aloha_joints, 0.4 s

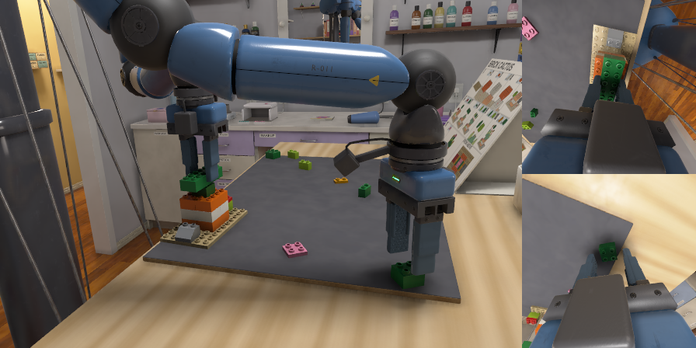R joints -6 31 51 0 -83 -17, 594 -163 52, 0 0 -100, 38 -92 0, 50. L joints -49 -9 116 1 -108 -53, 260 -7 114, 0 0 -100, -98 22 0, 30. Torso joints 832. Base. Camera 497 -671 321, -18 94 -29, 98 18 -5
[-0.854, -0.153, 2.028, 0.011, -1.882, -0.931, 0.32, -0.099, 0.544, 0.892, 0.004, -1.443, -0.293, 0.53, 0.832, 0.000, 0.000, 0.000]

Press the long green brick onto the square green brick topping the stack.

[-0.852, -0.155, 1.994, 0.013, -1.850, -0.933, 0.00, -0.101, 0.563, 0.821, 0.005, -1.392, -0.292, 0.53, 0.832, 0.000, 0.000, 0.000]
